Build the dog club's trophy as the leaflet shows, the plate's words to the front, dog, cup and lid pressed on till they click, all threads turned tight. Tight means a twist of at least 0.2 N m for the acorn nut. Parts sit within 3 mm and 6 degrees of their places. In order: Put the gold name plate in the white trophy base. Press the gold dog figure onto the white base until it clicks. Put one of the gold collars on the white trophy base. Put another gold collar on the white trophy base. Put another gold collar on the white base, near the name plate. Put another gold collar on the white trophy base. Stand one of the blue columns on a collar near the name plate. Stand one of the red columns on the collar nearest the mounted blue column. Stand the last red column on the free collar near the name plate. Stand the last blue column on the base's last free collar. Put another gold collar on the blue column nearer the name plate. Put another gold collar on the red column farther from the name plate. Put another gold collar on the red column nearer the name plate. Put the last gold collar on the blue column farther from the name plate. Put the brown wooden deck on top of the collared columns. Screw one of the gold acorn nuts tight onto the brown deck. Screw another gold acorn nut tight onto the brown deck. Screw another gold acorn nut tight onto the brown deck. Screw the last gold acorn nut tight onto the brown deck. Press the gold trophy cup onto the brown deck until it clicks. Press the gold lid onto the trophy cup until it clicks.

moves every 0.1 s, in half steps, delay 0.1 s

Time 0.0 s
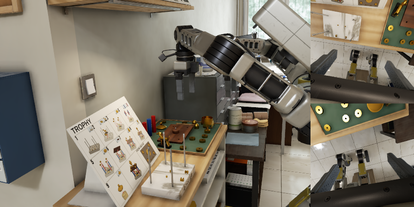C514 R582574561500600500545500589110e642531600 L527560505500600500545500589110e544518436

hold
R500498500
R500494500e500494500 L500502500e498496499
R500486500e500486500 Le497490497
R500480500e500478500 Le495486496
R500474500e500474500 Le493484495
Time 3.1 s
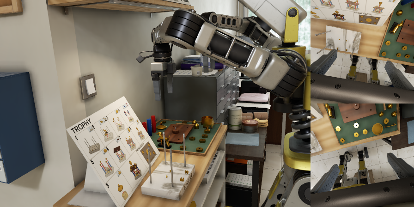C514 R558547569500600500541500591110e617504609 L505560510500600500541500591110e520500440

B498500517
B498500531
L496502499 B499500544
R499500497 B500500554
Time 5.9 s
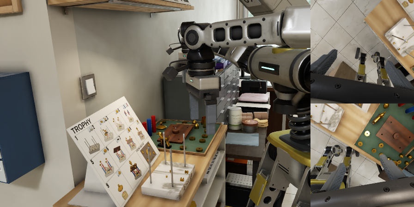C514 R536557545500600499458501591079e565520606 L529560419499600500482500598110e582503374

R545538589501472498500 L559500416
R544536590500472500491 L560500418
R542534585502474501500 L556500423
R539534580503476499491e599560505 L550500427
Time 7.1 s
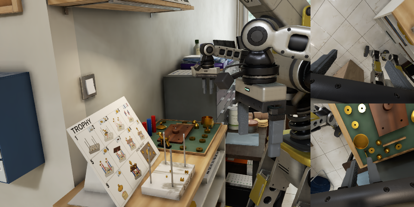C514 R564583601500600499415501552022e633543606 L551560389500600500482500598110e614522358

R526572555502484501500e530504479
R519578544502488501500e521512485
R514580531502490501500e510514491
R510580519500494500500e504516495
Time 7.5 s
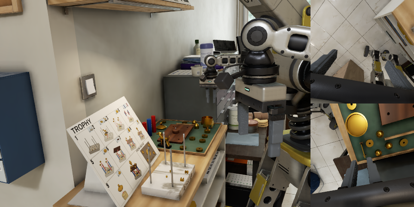C514 R570599612500600500409500542022e641543601 L551560389500600500482500598110e614522358

R505572510
R500556504
R500534500502498501500e494494504
Re499492502
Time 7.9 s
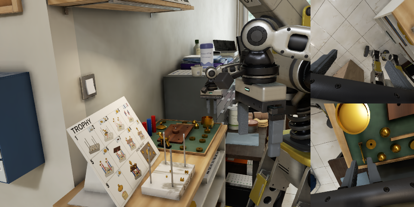C514 R571612614500600500408501540022e640546601 L551560389500600500482500598110e614522358

hold
hold
R501516503e496486505
R501534503e489476511
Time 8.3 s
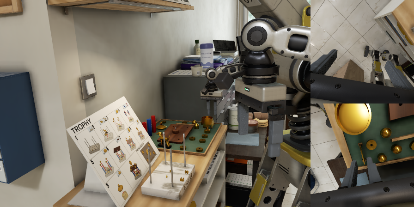C514 R571614614500600500408500539022e640545601 L551560389500600500482500598110e614522358

R501548503
R499554502497500501500e482494512
R497548501e477488515
R500534500500500500500
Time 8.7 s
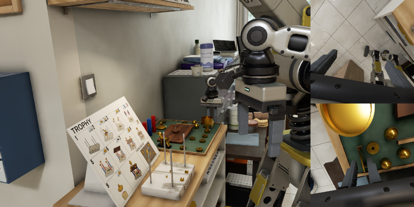C514 R571625614500600499408500539022e637542604 L551560389500600500482500598110e614522358

R500516500
R500504500
hold
R500500500500500500478
hold
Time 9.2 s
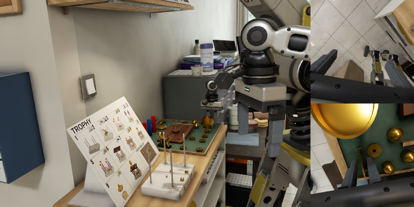C514 R571628614500600500408500539022e635541605 L551560389500600500482500598110e614522358

hold
hold
R500496500
R500478500
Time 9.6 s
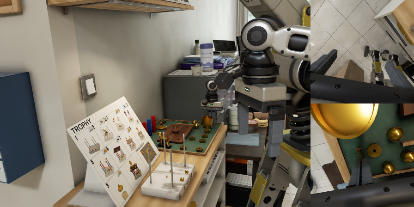C514 R571628614500600500408500539002e635541605 L551560389500600500482500598110e614522358

R499456497
R492430488e511482494
R482412476e510482495
R468418455e491488505
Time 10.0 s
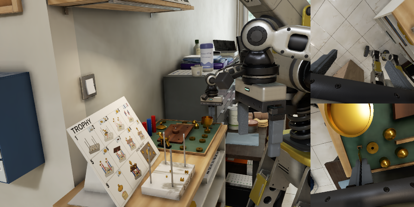C514 R570619613500600500408500539002e637538604 L551560389500600500482500598110e614522358

R455436435e472496517
R443456422e446502528
R437472415e428504534
R438480411e416506533
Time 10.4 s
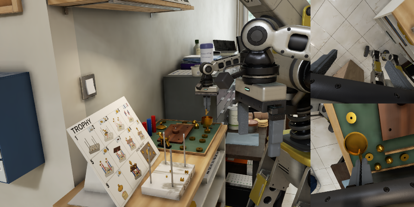C514 R561604601500600500408500539002e631536607 L551560389500600500482500598110e614522358

R441482410e408506531
R446480408e398502524
R447480406e391500520
R449480405e383502508
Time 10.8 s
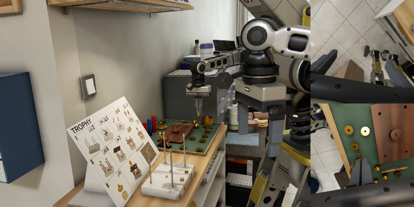C514 R548600581500600500408500539002e611537614 L551560389500600500482500598110e614522358

R455482403
R457480401
R460480400
R464480400
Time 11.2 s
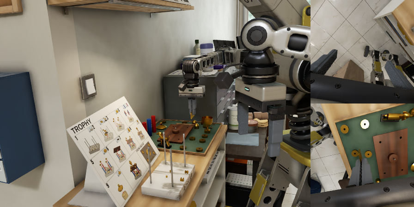C514 R537596560500600500408500539002e584536614 L551560389500600500482500598110e614522358

R467482399
R470480396
R475480395e393484428
R477480394e402480421
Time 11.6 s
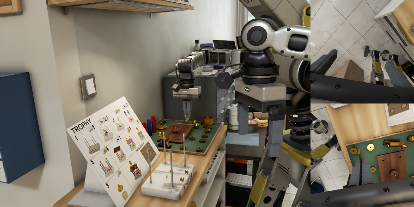C514 R530591537500600500408500539002e558534604 L551560389500600500482500598110e614522358

R480482393e413482416
R482482394e423484407
R483480395e433486403
R483480395e444482403
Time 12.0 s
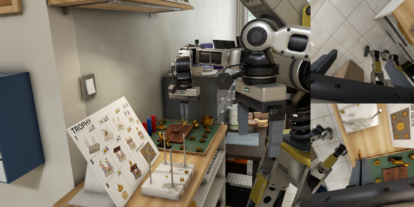C514 R525587514500600500408500539002e538530585 L551560389500600500482500598110e614522358

R483480395
R483482395500498500500
R482488398
R486506415
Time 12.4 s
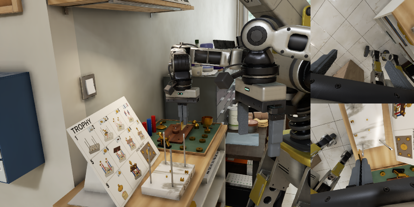C514 R521583491500600500408500539002e527527562 L550560389500600500482500598110e614522358

R491528436
R493554463
R496572483
R498580495e498536495
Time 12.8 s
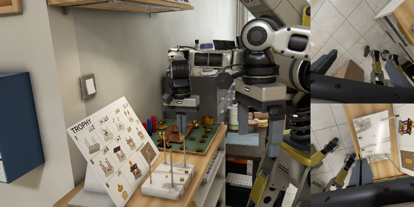C514 R519588476500600500408500539002e524530548 L551560389500600500482500598110e614522358

R500582500e500534500
R499580502
R499578502
R500566500
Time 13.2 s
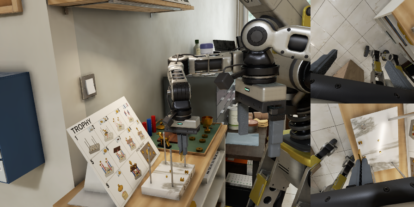C514 R519606475500600500408500539002e523539546 L551560389500600500482500598110e614522358

R500552500
R500528500
hold
hold
